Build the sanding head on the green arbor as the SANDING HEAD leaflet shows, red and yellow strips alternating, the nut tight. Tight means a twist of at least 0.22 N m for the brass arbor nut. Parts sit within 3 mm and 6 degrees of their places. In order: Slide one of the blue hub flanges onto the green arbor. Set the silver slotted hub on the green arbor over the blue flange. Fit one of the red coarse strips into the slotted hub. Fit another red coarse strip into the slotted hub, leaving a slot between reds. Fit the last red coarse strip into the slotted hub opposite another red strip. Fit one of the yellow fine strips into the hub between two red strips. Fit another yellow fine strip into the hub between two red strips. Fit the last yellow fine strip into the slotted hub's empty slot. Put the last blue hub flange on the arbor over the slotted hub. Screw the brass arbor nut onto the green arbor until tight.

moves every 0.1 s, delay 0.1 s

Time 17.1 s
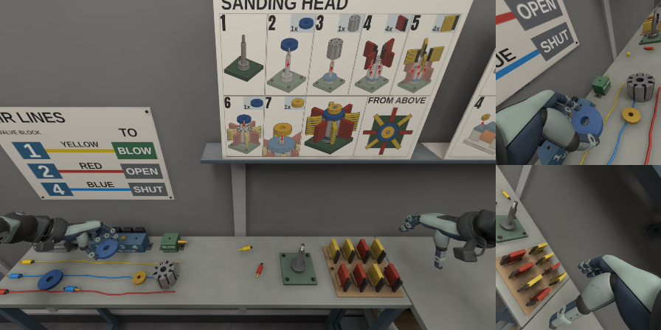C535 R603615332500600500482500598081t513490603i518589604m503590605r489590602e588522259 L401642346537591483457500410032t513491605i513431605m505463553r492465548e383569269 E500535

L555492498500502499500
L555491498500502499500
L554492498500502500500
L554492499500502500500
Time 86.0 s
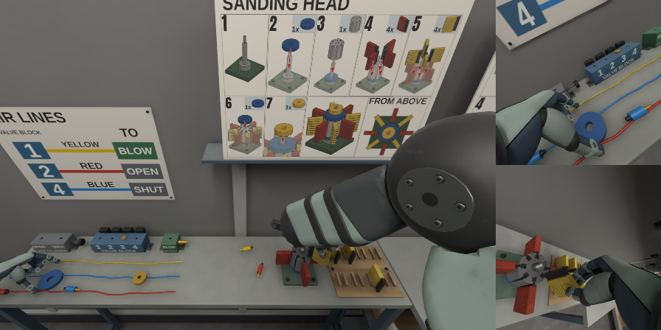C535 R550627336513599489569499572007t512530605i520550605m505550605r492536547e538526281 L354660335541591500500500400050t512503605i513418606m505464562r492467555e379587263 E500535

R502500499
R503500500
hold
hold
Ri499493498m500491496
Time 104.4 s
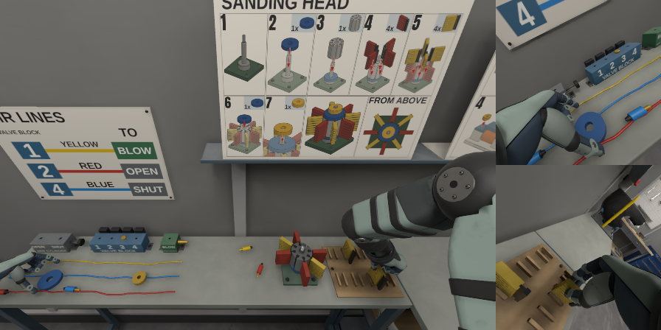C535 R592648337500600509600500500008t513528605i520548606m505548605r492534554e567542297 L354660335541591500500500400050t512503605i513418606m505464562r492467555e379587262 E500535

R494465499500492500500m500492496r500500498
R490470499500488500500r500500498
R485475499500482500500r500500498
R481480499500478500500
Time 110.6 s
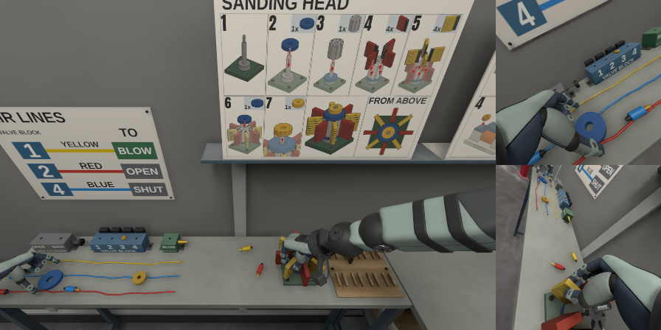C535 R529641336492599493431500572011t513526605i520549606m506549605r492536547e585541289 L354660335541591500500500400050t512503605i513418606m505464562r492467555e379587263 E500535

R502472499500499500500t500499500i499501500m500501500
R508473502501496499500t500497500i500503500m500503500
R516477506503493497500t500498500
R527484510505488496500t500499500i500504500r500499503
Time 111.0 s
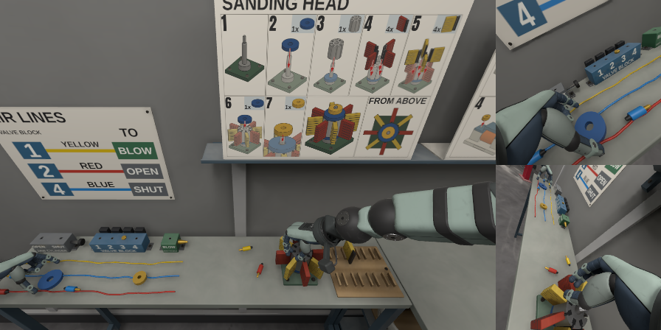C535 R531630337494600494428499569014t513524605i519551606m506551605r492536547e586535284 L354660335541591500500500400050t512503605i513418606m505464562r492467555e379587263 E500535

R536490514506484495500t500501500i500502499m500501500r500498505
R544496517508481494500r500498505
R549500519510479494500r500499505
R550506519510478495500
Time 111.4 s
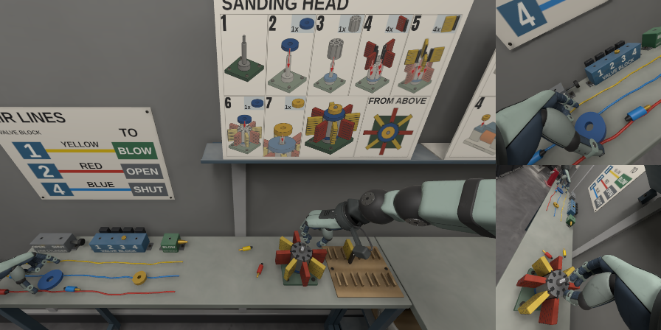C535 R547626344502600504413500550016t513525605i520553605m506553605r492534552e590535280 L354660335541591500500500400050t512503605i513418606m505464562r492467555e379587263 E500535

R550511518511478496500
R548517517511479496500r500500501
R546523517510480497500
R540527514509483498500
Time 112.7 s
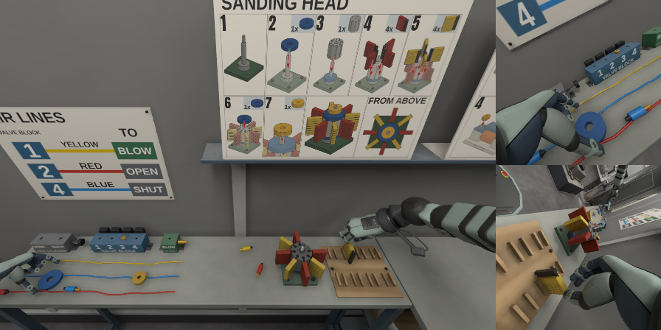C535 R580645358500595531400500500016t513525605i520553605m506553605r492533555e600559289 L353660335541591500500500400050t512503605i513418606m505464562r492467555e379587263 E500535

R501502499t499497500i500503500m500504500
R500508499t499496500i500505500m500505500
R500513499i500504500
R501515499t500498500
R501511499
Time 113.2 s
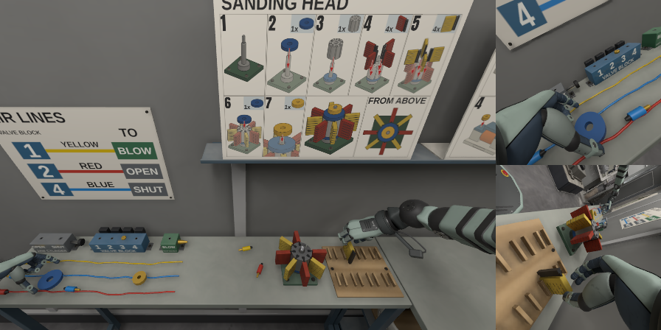C535 R580648358500595531400500500023t512522605i520557605m506557605r492533555e600561290 L353660335541591500500500400050t512503605i513418606m505464562r492467555e379587263 E500535

hold
R500500499
hold
hold
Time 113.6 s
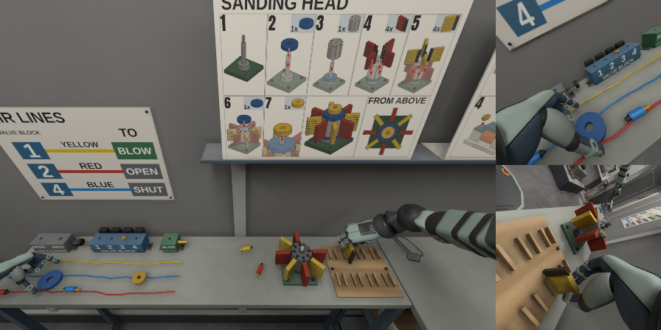C535 R580651358500595531400500500024t512521605i520558605m506558605r492533555e600563291 L353660335541591500500500400050t512503605i513418606m505464562r492467555e379587263 E500535

hold
Rt500503500i500498500m500498500
Rt500506500i500495500m500494500
hold
Rt500505500i500495500m500494500
Rt500505500i500495500m500494500
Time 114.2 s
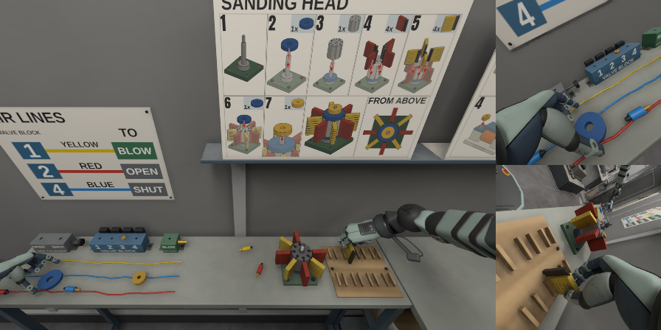C535 R580651358500595531400500500014t513526605i520553605m506552606r492533555e600563291 L353660335541591500500500400050t512503605i513418606m505464562r492467555e379587263 E500535

Rt500505500i500495500m500494500
Rt500500499i500495500m499499500
R501498499t500504499i500498500m499497499
R501490499t501511496i499497498m499495497r500500499
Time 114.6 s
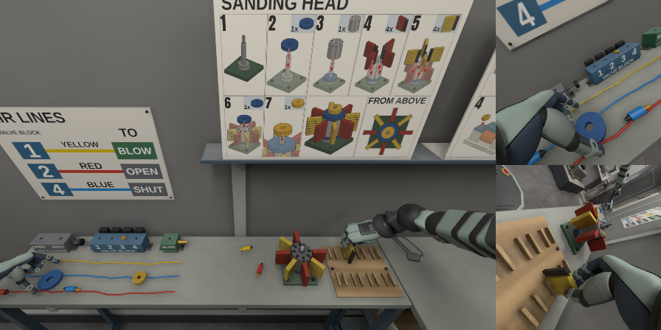C535 R580651358500595531400500500010t513527605i520549606m505549606r492533555e600563291 L353660335541591500500500400050t512503605i513418606m505464562r492467555e379587263 E500535

R501480499t502517494i499495497m500492496r500500497
R499470499t502518494i499493497m500492496
R498465499500501500500t501516494
R493464498500505500500r500500498e500476488
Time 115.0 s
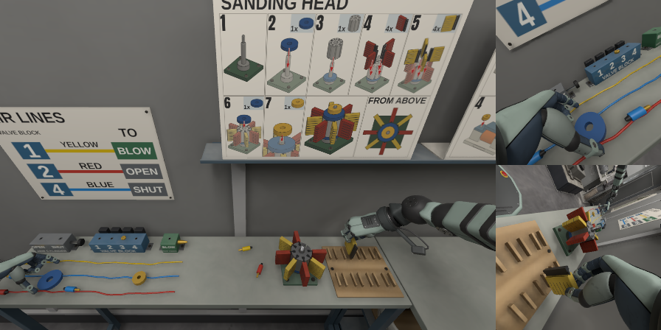C535 R580644358500595531400500500007t513529604i520549605m506548606r492534553e600558289 L353660335541591500500500400050t512503605i513418606m505464562r492467555e379587262 E500535

R487467498500509500500m499491496r500500498e498475486
R479472498499514500500
R473477498499518500500r500500498
R469483497500520500500
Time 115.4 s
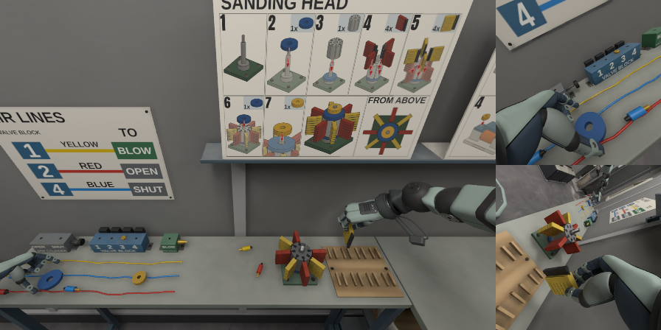C535 R573629358505595530401500516007t513529604i520549605m506549606r492533550e599547283 L353659335541591500500500400050t512503605i513418606m505464562r492467555e379587263 E500535

R468489496500521500500
R468494496500522500500i498492497r500501498
R468498497500522501500
R470501497500520501500
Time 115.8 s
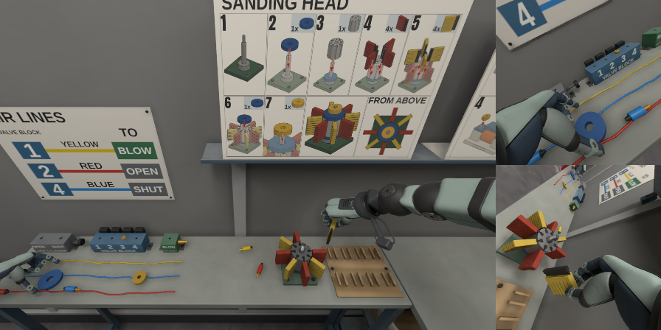C535 R560625356514595527411500546007t513529604i520549605m506549606r492534548e592537280 L353660335541591500500500400050t512503605i513418606m505464562r492467555e379587263 E500535

R474502497500518500500
R481503497500514500500r500501499
R486504498500510500500
hold
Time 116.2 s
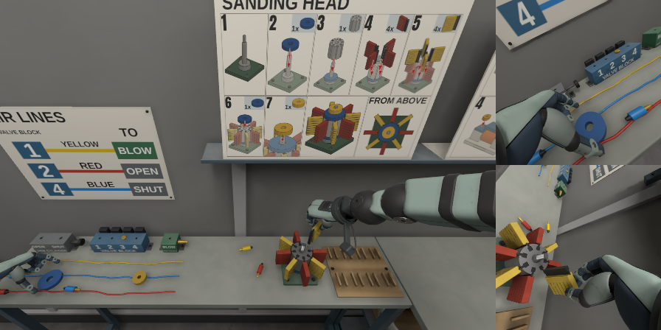C535 R550627355520595523425500566007t513529604i519549605m506548606r492535547e584533282 L354660335541591500500500400050t512503605i513418606m505464562r492467555e379587263 E500535

R499501499
hold
hold
hold
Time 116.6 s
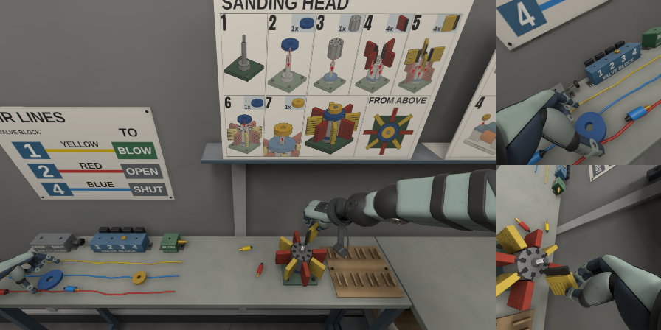C535 R549627355520595522427500568007t513529604i519549605m506548606r492535547e582532283 L354660335541591500500500400050t512503605i513418606m505464562r492467555e379587263 E500535

R500501499500496501500
R501503499501493501500
R502505499501495501500
R501505499500498501500
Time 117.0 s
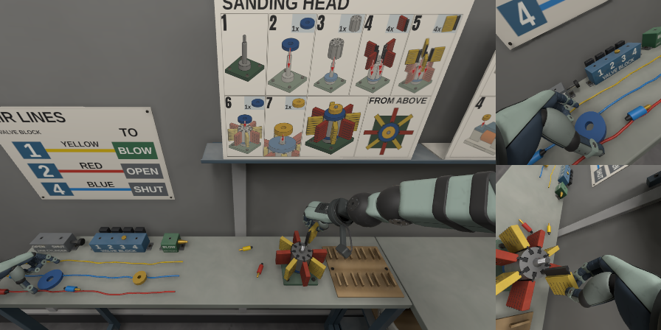C535 R549628356518595524423499563007t513529604i519549605m506548606r492535547e583534283 L354660335541591500500500400050t512503605i513418606m505464562r492467555e379587263 E500535

R501504499
R500504499t500515495r500501500
R501504499
R501504499
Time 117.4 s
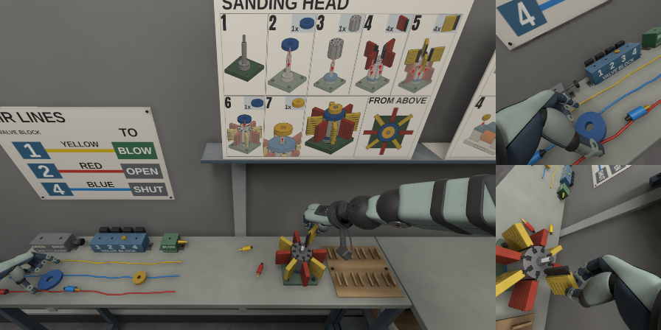C535 R548630356518596524422499563007t513529604i519549605m506548606r492536547e584535284 L354660335541591500500500400050t512503605i513418606m505464562r492467555e379587263 E500535

hold
hold
hold
R500505499500500499500
R500510499500501498500
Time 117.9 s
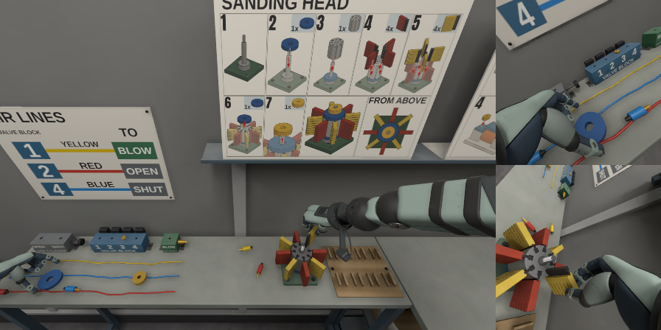C535 R548631356518596524422498563007t513529604i519549605m506548606r492536547e584536285 L354660335541591500500500400050t512503605i513418606m505464562r492467555e379587263 E500535

R501515499500502499500
R502517498500502500500
R502517498500502500500e502512510
R502516498
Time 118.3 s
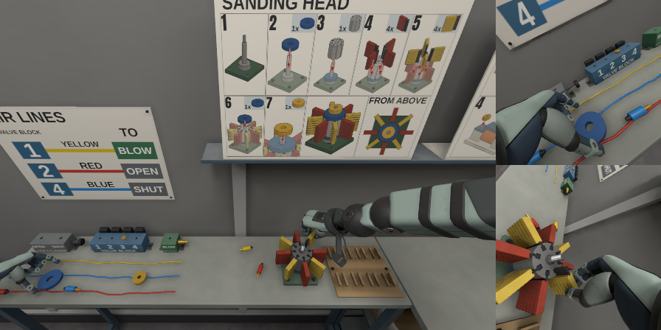C535 R549637355520595523424500564007t513529604i519549605m506548606r492536547e583538288 L354660335541591500500500400050t512503605i513418606m505464562r492467555e379587263 E500535

R501512498
R501508498
R501504498
hold
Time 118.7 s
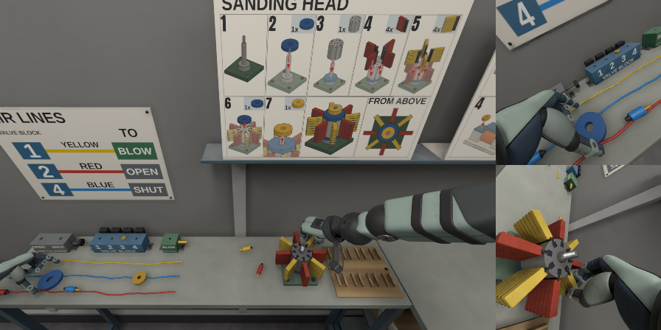C535 R548643355520595523424500565007t513529604i519549605m506548606r492536547e583542291 L354660335541591500500500400050t512503605i513418606m505464562r492467555e379587263 E500535

hold
R501500499t500512496i500495498m499494497 L502503498
R501499499t500504499i500498499m500498499 L503508498
R501492499t500499500i499500500m501500500 L503511498
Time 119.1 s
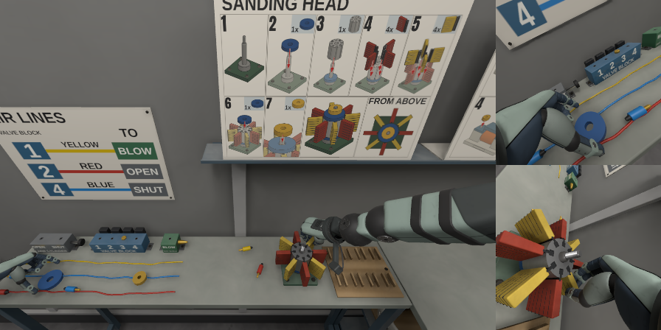C535 R549643355520595523424500565007t513529604i519549605m506548606r492536547e583543291 L354660335541591500500500400050t512503605i513418606m505464562r492467555e379588263 E500535

R501484499i499500500m500501500 L502510498
R501477499t500499500i500501500 L501506498
R501474498m500501500 L502501499
R506474496499502501500t500498500i500503500m500502500
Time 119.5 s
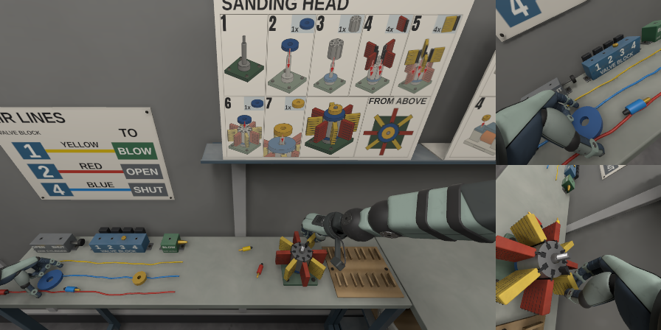C535 R549638355520595523424500565011t513527605i519551605m506550606r492536547e583539288 L354665334541591500500500400050t513503605i513418606m505464562r492467555e380591264 E500535

R512476493498504501500i500502500
R521482488497507502500
R529488482497511503500m500502500r500499503 Lt500499500
R537493477496514505500r500499504
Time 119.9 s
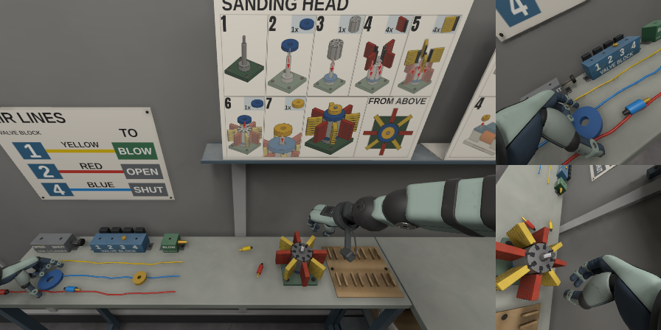C535 R553628352520596520428500570015t513525605i519553605m506552606r492536547e586533281 L354665335541591500500500400050t513504604i513418606m505464562r492467555e380591264 E500535

R543497474495516506500m500501499r500499504
R546499473495516506500r500499505
R547499472496517506500r500499504
R546499472496517506500r500499504e527505464 Lt500499500
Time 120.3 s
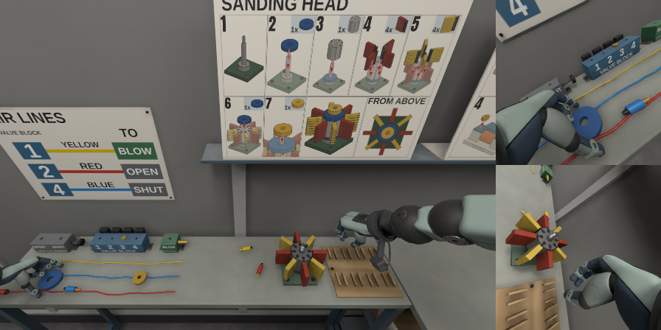C535 R570626342515598510445500584015t513525605i519553605m506553605r492535552e596531269 L354665335541591500500500400050t513504604i513418606m505464562r492467555e380591264 E500535

R545499472497516507500e525507464
R544500473497516507500e506495474 Lt500498500
R542500474497515506500e484481489
R536499478498513505500e478480499
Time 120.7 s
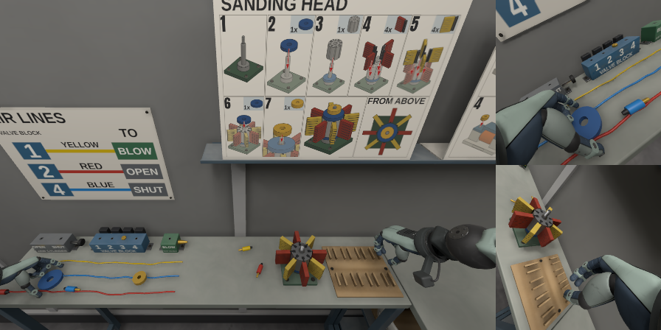C535 R589626331506600503467500595015t513525605i519553605m506553605r492534555e605532254 L354665335541591500500500400049t513503604i513418606m505464562r492467555e379591264 E500535

R528498483499511504500e485488501 Lt500501500
R517499490e493495501
R507500496500502501500e498499502 Lt498500500
hold
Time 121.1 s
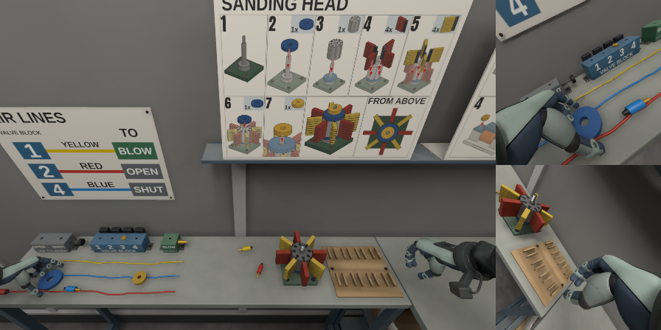C535 R601626323500600500482500598015t513525605i519553605m506553605r492534556e599526253 L354665335541591500500500400049t514503604i513418606m505464562r492467555e380591264 E500535

R500500499 Lt498500500
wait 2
R500500499 Lt498500500
R499500499
hold
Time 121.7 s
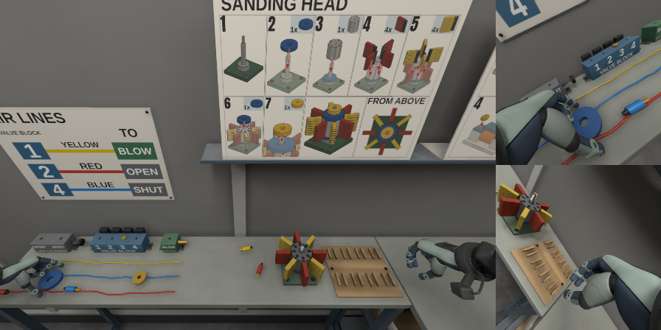C535 R601626323500600500482500598015t513525605i519553605m506553605r492534556e598526253 L354665335541591500500500400050t513503604i513418606m505464562r492467555e380591264 E500535

Lt497500500
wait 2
Lt499496500i499503500
Lt500493500i500507500
Lt500489500i500509500
Lt500487500i500510500
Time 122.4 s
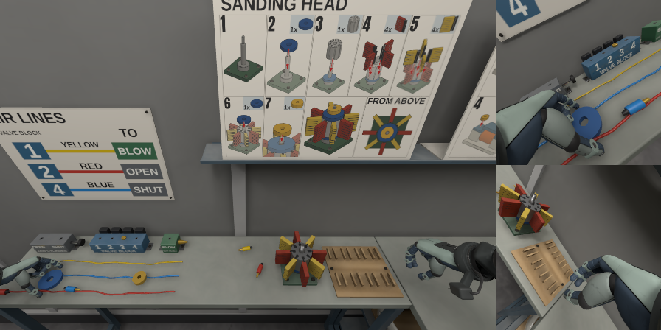C535 R601626323500600500482500598015t513525605i519553605m506553605r492534556e598526254 L354665335541591500500500400046t513502604i513422606m505464562r492467555e380591264 E500535

Lt499488500i500510500
Lt499495500i500504500
Lt500487500i501511500m500500498r500500498
L501499499t500479498i502519498m500500497
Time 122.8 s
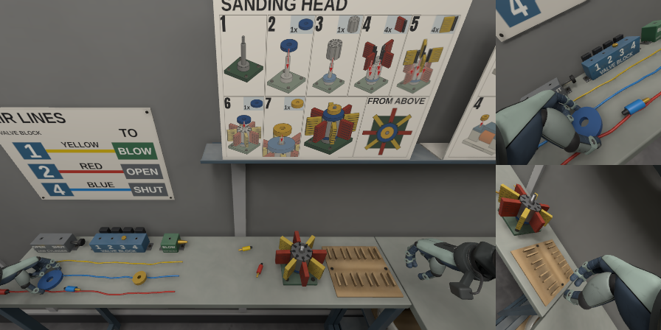C535 R601626323500600500482500598015t513525605i519553605m506553605r492534556e598526254 L354665335541591500500500400036t514495604i513429606m505464562r492467555e380591264 E500535

L501492499t500478498i502520498r500500497
L501483499t500477497i501521497m500500497
L502472499i501521496r500500498
L504465499m500500497r500500498
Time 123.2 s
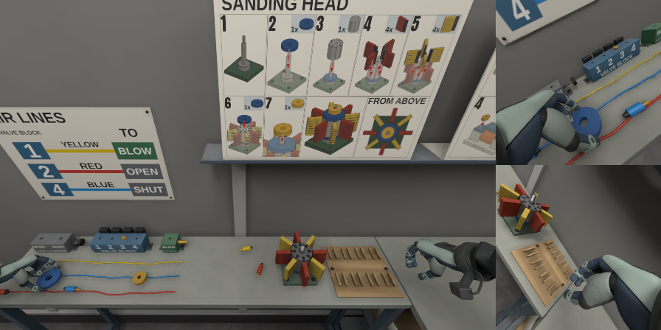C535 R601626323500600500482500598015t513525605i519553605m506553605r492534556e598526253 L354662335541591500500500400033t513493605i513430606m505464559r492466552e379588263 E500535

L512464500r500500498
L521468500500501500500
L534475501500503500500m500500498r500500498e495484481
L544482501500503500500e495493479
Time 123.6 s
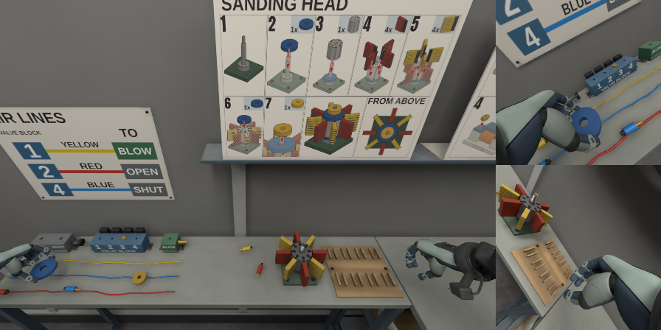C535 R601626323500600500482500598015t513525605i519553605m506553605r492534556e598526253 L359649335541591500500500400033t513493605i512430605m505464556r492466550e377577257 E500535

L552487502500503500500e496501482
L555490502500504500500m500499498r500499499e497504487
L556492502500504500500e498502491
L557492503500503500500
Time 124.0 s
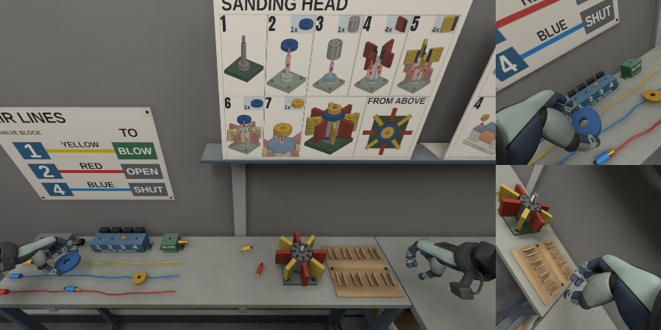C535 R601626323500600500482500598015t513525605i519553605m506553605r492534556e598526254 L379644336541591498495500400033t513493605i512430605m505463554r492466549e375577249 E500535

L557492503500503500500t502477497r500499499
L557492502500504500500
L557493502500504499500
L557493502501504499500
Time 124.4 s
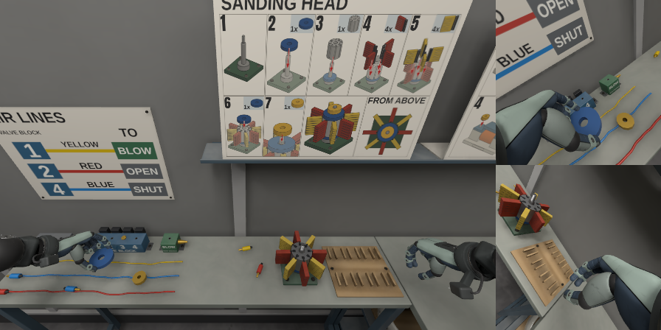C535 R601626323500600500482500598015t513525605i519553605m506553605r492534556e598526253 L403641338540592496490500401034t514493605i512430605m505463553r492465548e375575249 E500535

L557493502501503500500
L557493502500503500500
L556493503500504499500
L556493502500504499500
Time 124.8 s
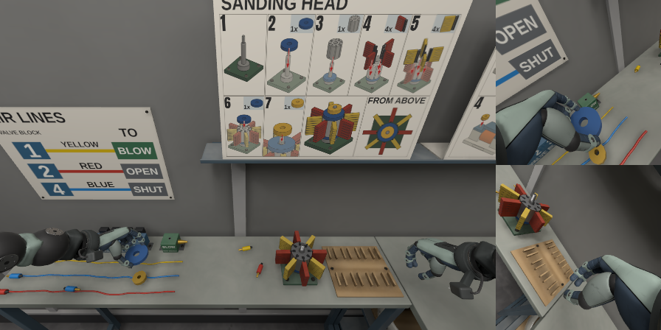C535 R601626323500600500482500598015t513525605i519553605m506553605r492534556e598526253 L427638339540591494485500401034t514493605i512430605m505463553r492465547e378567257 E500535

L557493502500503500500e519485533
L557493502500503500500e522486534
L557493502501504499500e527485535
L556493502501504499500e532484535
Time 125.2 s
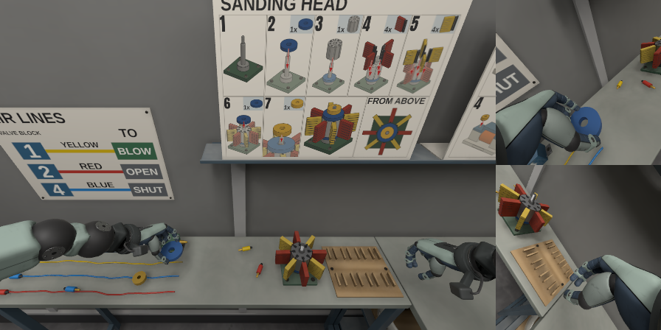C535 R601626323500600500482500598015t513525605i519553605m506553605r492534556e598526253 L451636340540591491480499402034t514493605i512430605m505463553r492465547e386560271 E500535

L556493501500503500500e535486534
L556493502500503500500
L556493502500504500500t500477497r500499499
L556493502500504500500
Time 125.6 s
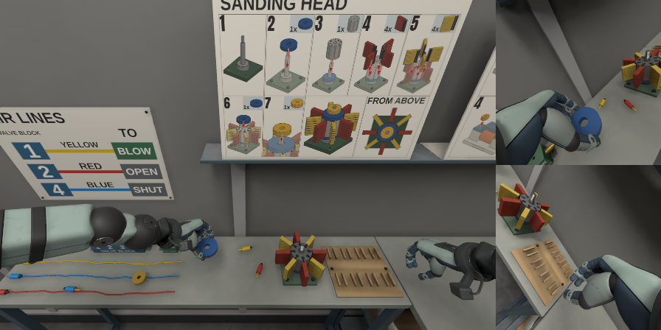C535 R600626323500600500482500598015t513525605i519553605m506553605r492534556e598526253 L475633342539591490475500403034t514493605i512430605m505463553r492465547e401554285 E500535

L556493502501503500500
L555493501501503499500
L555493501500503499500
L554494501500503500500e544502517
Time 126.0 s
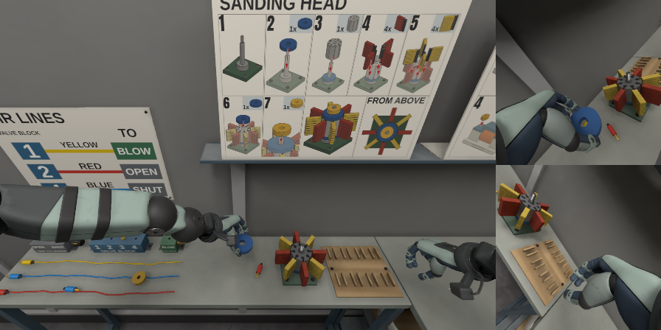C535 R600626323500600500482500598015t513525605i519553605m506553605r492534556e597526253 L499630343539591488470500405034t513493605i512430605m505463553r492464546e419550296 E500535

L551496501500503500500e543505514
L549497502500503499500
L544499502500503499500
L539501501501503500500
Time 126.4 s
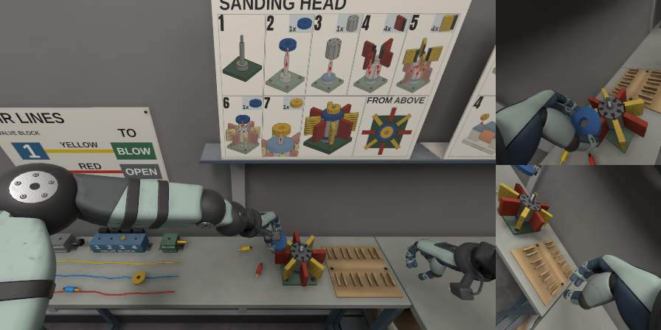C535 R600626323500600500482500598015t513525605i519553605m506553605r492534556e597526253 L521629344538591486466500406034t513493605i512430605m505463553r492464546e438551301 E500535

L533502500501502500500
L525502500
L512501499500501499500
L503500499
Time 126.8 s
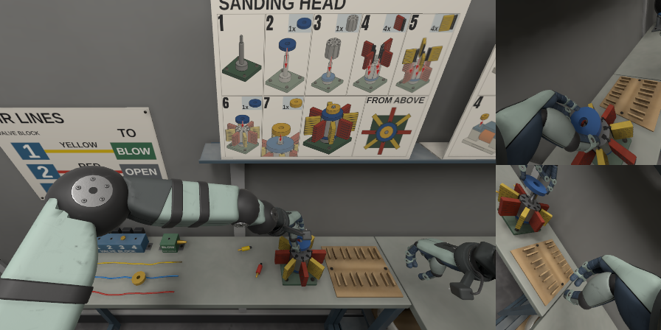C535 R600626323500600500482500598015t513525605i519553605m506553605r492534556e597526253 L535630345538591485463500407034t513493605i512430605m505463553r492464546e451553303 E500535

hold
hold
hold
hold
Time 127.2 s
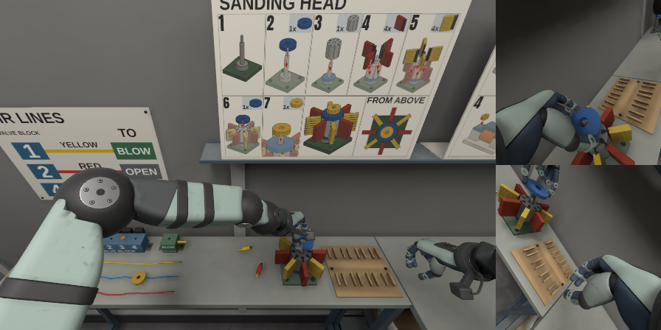C535 R600626323500600500482500598015t513525605i519553605m506553605r492534556e597526253 L537630345538591485462500408034t513493605i512430605m505463553r492464546e452554303 E500535

L498499499
L497499499
hold
hold
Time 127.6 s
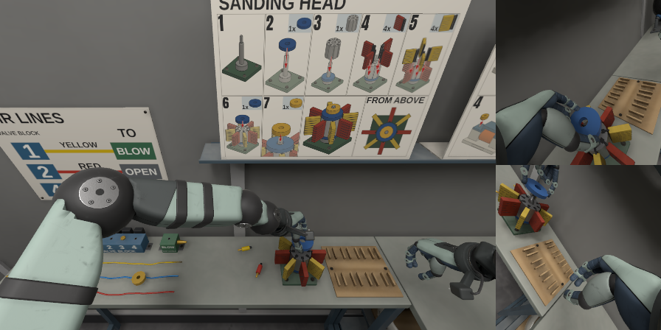C535 R600626323500600500482500598015t513525605i519553605m506553605r492534556e597526253 L536630345538591485462500408034t513493605i512430605m505463553r492464546e451554303 E500535

hold
L500502498500500501500
L502506498500500502500
L501510498
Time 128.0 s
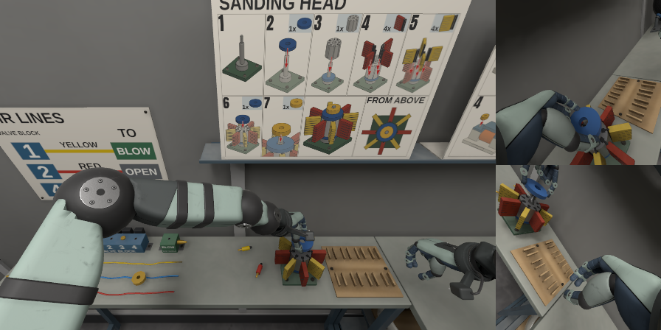C535 R600626323500600500482500598015t513525605i519553605m506553605r492534556e597526253 L537631345537591485462500408034t513493605i512430605m505463553r492464546e452554303 E500535

L500512498
L499512499
L499511499
L499509499
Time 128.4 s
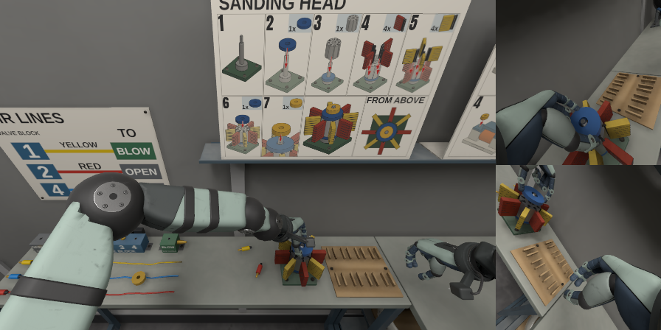C535 R600626323500600500482500598015t513525605i519553605m506553605r492534556e597526253 L537636345536592484462499408034t513493605i512430605m505463553r492464546e453556304 E500535

L499509499
L499507499
L499505499
hold
